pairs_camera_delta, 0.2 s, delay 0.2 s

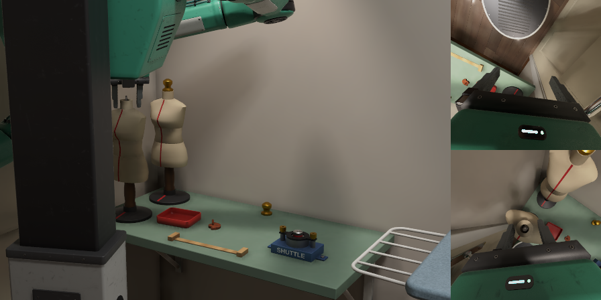R -264 -128 1829, -9 77 63, 98 -5 21, 51. L -342 51 1633, -1 97 25, -99 -5 16, 110. Base. Camera 659, 1 -97 -25

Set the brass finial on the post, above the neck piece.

R: position x=+10 y=-23 z=-20 rotation rx=-0.1 ry=+0.5 rz=+0.1 | L: position x=+0 y=+0 z=+0
